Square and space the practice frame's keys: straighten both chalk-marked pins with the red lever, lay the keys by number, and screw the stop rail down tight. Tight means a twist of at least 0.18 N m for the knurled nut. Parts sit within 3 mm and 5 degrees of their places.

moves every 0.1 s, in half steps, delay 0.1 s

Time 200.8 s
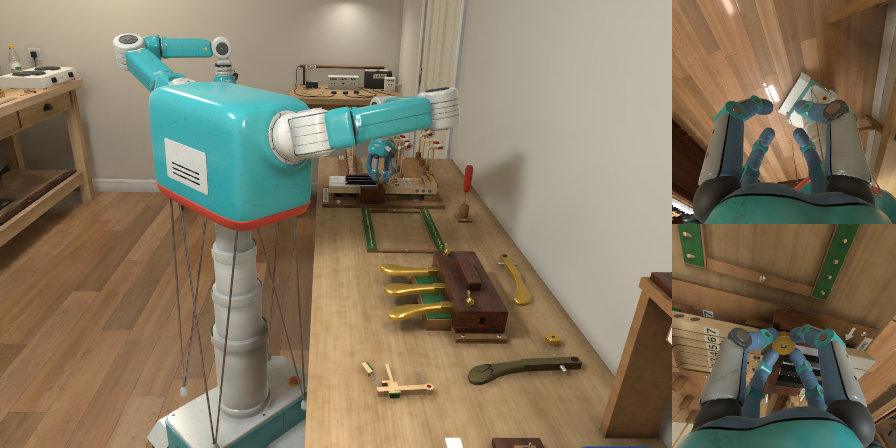C524 R536622630500600501413500550023t500482623i518500623m500518623r482500624e562556563 L404592710500600500587500550036t500525623i525500623m500476623r475500623e335541687

R501494498t500496500i504500500m500504500r497500500
R500482500t500495500i505500500m500505500r495500500
R498466499
R502444491i503500500m500503500
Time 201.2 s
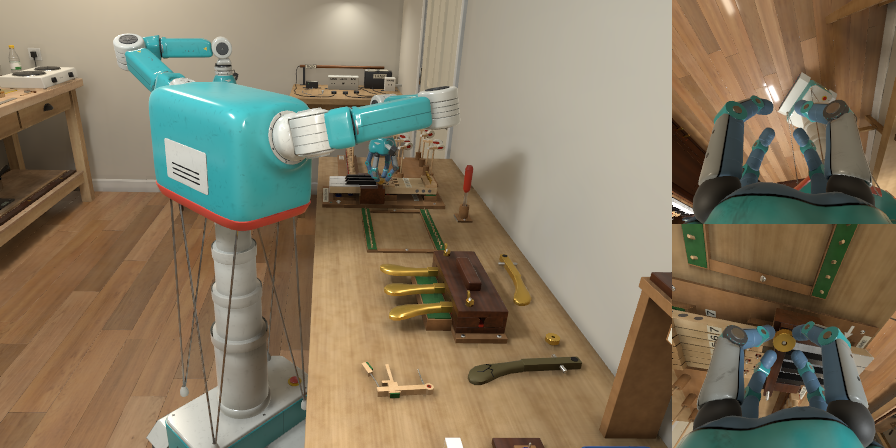C524 R536620630500600501414500550032t500477623i522500623m500522623r478500623e562555563 L404592710500600500587500550036t500525623i525500623m500476623r475500623e335541687

R506430479
R521432448500504500500
R536444416500508500500
R544470392500510500500e508476384
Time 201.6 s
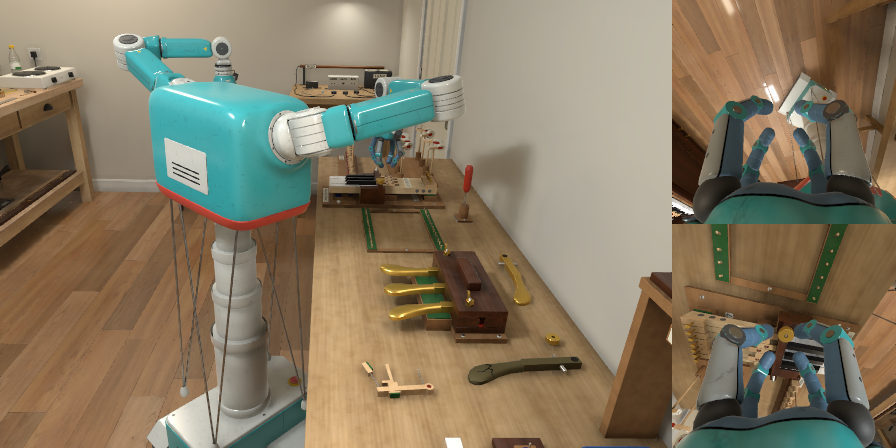C524 R540606622500600501415500552035t500476623i524500623m500524623r476500623e563548556 L404592711500600500587500550036t500525623i525500623m500476623r475500623e335541687

R546494383500510500500e501486373
R546504381499510502500
R547506379499510502500
R547506379498510499500
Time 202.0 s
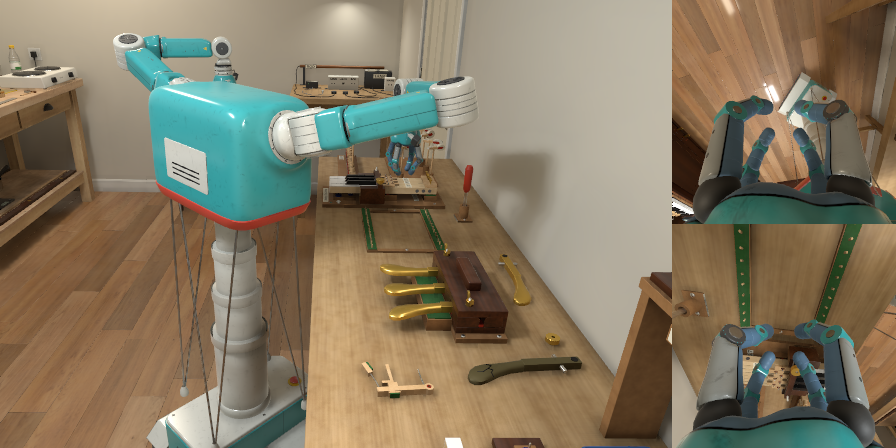C524 R552605593500600501420499559035t500476623i524500623m500524623r476500624e561545521 L404592710500600500587500550036t500525623i525500623m500476623r475500623e335541687

R549506380498510499500
R549506380500510500500
R549508380499510502500
R549508380497510500500
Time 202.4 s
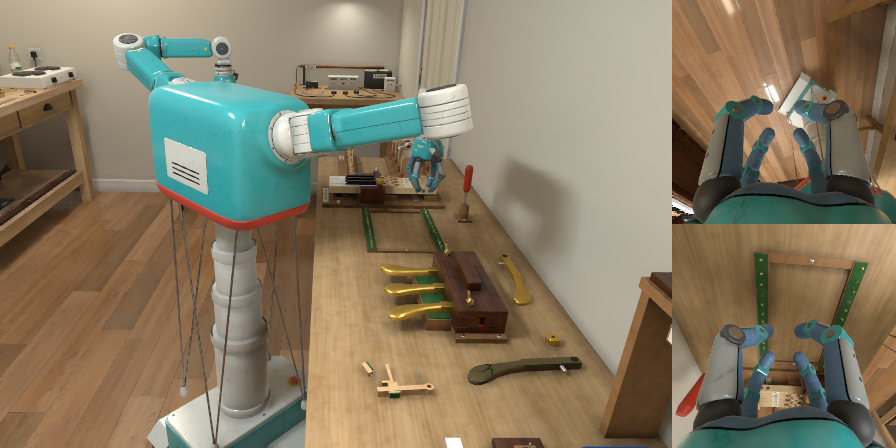C524 R562607566500600501424499565035t500476623i524500623m500524623r476500624e549544495 L404592710500600500587500550036t500525623i525500623m500476623r475500623e335541687

R547506382498510499500
R547506382500512500500
R549506380500510500500e435494446
R549508380498510499500e444498458
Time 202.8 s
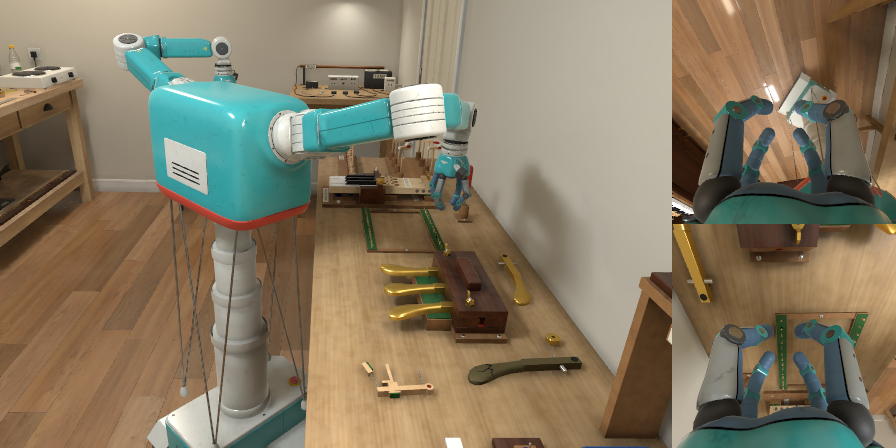C524 R573609540500600501430499571035t500476623i524500623m500524623r476500624e533542480 L404592710500600500587500550036t500525623i525500623m500476623r475500623e335541687

R550508382498510499500e454498468
R549506380500510500500
R549506380500510500500
R549508380498510499500
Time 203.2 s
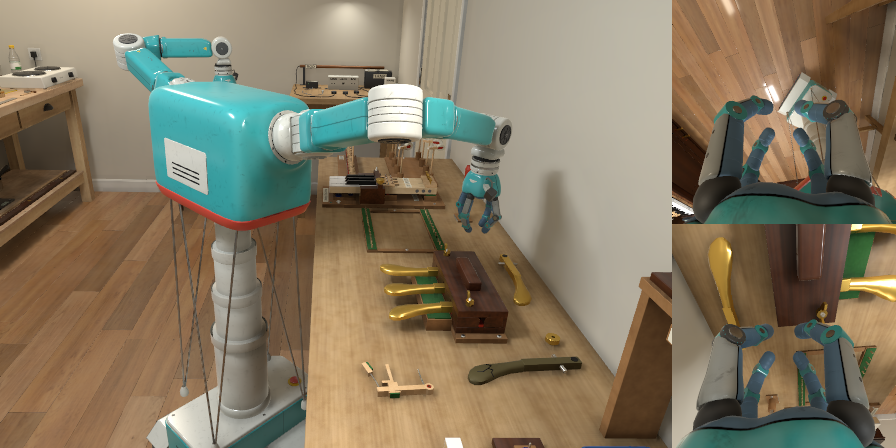C524 R583611516500600501435499576035t500476623i524500623m500524623r476500624e526541476 L404592710500600500587500550036t500525623i525500623m500476623r475500623e335541687

R550508382498510499500
R549506380498510499500e506508499
R547506382498510499500e518514504
R547508382500510500500e530512514
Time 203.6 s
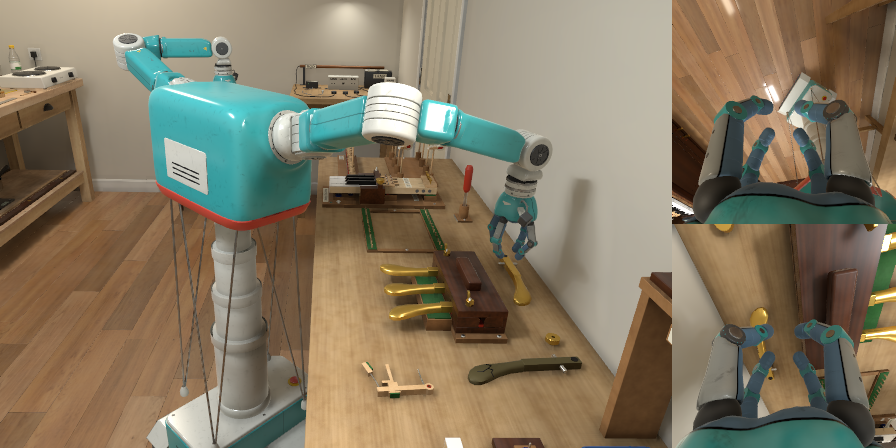C524 R594613490500600501441499581035t500476623i524500623m500524623r476500624e524541475 L404592710500600500587500550036t500525623i525500623m500476623r475500623e335541687

R547514382499510502500e545516523
R542528395497510500500
R536542416498508499500
R523550442
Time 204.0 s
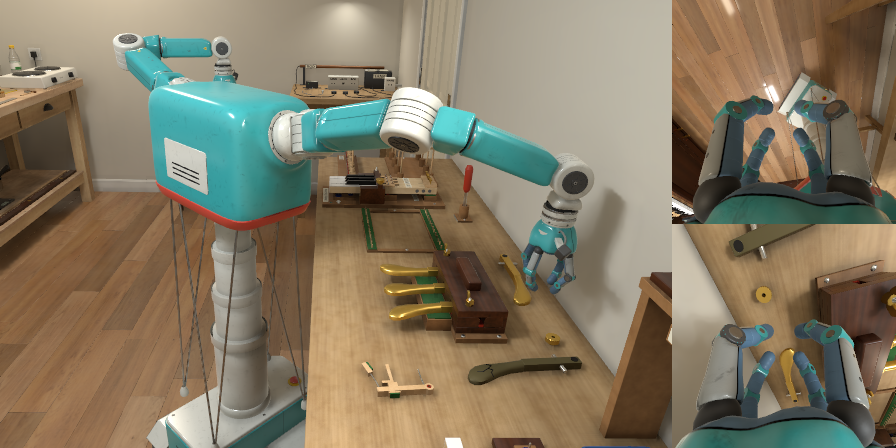C524 R603619466499600501447498585035t500476623i524500623m500524623r476500624e534545479 L404592710500600500587500550036t500525623i525500623m500476623r475500623e335541687

R512548469497502498500
R506540487
R501530496
R498514499
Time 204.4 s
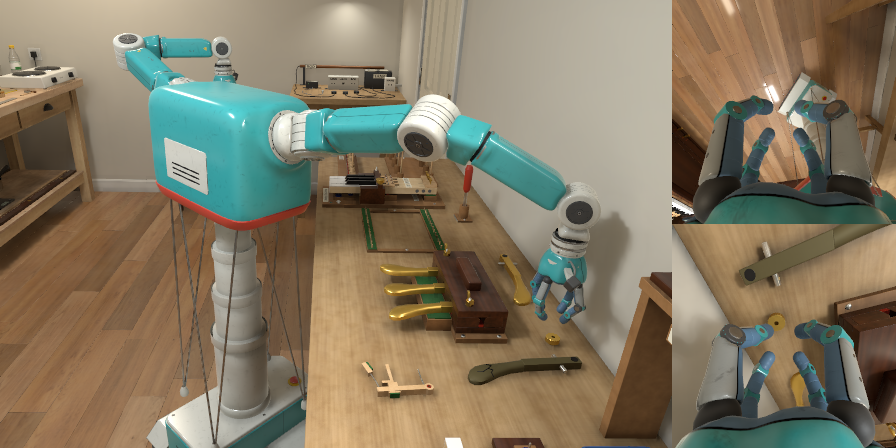C524 R606629460500600500449500586035t500476623i524500623m500524623r476500624e543549486 L404592710500600500587500550036t500525623i525500623m500476623r475500623e335541687

hold
R500498500
R500498500
R501500498t500496500i504500500m500504500r496500500
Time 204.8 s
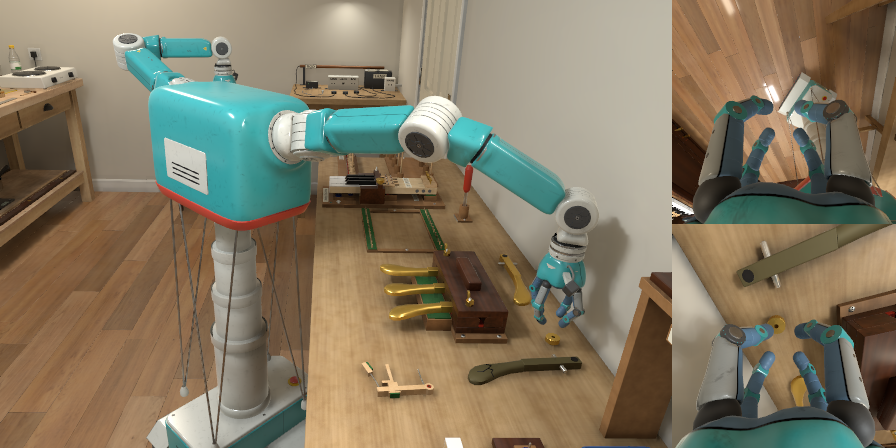C524 R606631460500600500449500586035t500476623i524500623m500524623r476500624e544550487 L404592710500600500587500550036t500525623i525500623m500476623r475500623e335541687

R505508497t500494500i506500500m500506500r494500500
R509518495
R511528496
R509532495e516532512
